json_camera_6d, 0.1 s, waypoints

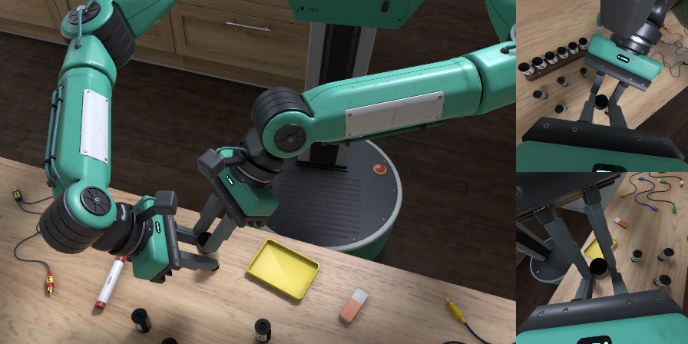R -80 124 714, 68 32 66, 25 74 -62, 30. L -74 93 681, -51 75 42, -51 -66 56, 25. Camera 749, 0 -65 -76
{"right": {"position": [-0.080, 0.124, 0.714], "rotation": [0.687, -0.586, -0.430, 0.245, 0.744, -0.621], "gripper": 0.030}, "left": {"position": [-0.074, 0.093, 0.681], "rotation": [-0.698, -0.068, -0.713, -0.507, -0.656, 0.559], "gripper": 0.025}}

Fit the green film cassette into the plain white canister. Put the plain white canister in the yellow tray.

{"right": {"position": [-0.080, 0.124, 0.713], "rotation": [0.687, -0.586, -0.430, 0.246, 0.744, -0.621], "gripper": 0.021}, "left": {"position": [-0.073, 0.096, 0.684], "rotation": [-0.691, -0.080, -0.718, -0.508, -0.653, 0.561], "gripper": 0.015}}
